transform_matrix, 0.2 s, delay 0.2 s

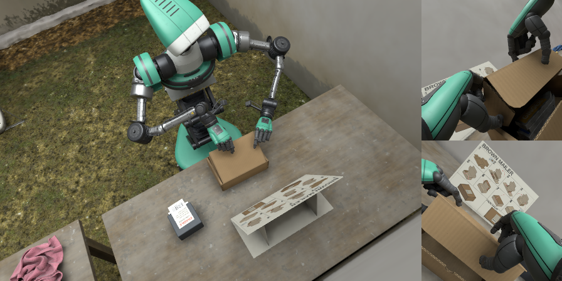R 539 -22 945, 23 4 -97, 96 18 23, 33, tips 15 13 124, 15 79 125, 6 43 75, -10 40 66, -22 39 60. L 566 108 906, 47 -60 -65, -57 36 -74, 31, tips 15 -14 124, 15 -77 126, 7 -44 74, -10 -40 66, -22 -39 60. Base. Camera 1154 -245 2049, -53 13 -84, 43 90 -13
right matrix: -0.183 0.956 0.231 0.539 0.983 0.180 0.036 -0.022 -0.007 0.234 -0.972 0.945; gripper: 0.033; thumb: 0.015 0.013 0.124; index: 0.015 0.079 0.125; middle: 0.006 0.043 0.075; ring: -0.010 0.040 0.066; little: -0.022 0.039 0.060
left matrix: -0.672 -0.570 0.472 0.566 -0.720 0.356 -0.595 0.108 0.171 -0.740 -0.650 0.906; gripper: 0.031; thumb: 0.015 -0.014 0.124; index: 0.015 -0.077 0.126; middle: 0.007 -0.044 0.074; ring: -0.010 -0.040 0.066; little: -0.022 -0.039 0.060
base: 0.000 0.000 0.000

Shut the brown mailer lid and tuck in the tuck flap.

right matrix: -0.181 0.955 0.234 0.529 0.983 0.178 0.036 -0.023 -0.007 0.237 -0.972 0.907; gripper: 0.019; thumb: 0.014 0.016 0.124; ring: -0.010 0.040 0.067; little: -0.021 0.039 0.060
left matrix: -0.657 -0.585 0.476 0.545 -0.739 0.373 -0.562 0.147 0.151 -0.721 -0.677 0.907; gripper: 0.029; thumb: 0.016 -0.017 0.124; index: 0.015 -0.078 0.125; ring: -0.010 -0.041 0.066; little: -0.021 -0.039 0.060
